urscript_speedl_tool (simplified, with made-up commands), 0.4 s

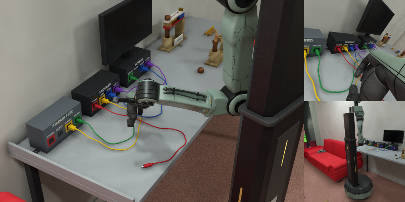R -87 960 1301, -20 98 6, -6 -8 100, 12, tips 22 34 129, 23 78 130, 8 53 89, -13 48 79. Base. Camera 1073, 0 56 83, 100 0 0

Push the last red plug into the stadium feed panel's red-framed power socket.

speedl(in_tool([-0.104, -0.182, 0.024, 0.16, -0.15, -0.65]), a=5)
rq_move(229)
set_thumb([0.000, 0.000, 0.000])
set_index([0.000, 0.000, 0.000])
set_middle([0.000, 0.000, 0.000])
set_ring([0.000, 0.000, 0.000])
set_base([0.000, 0.000, 0.000])
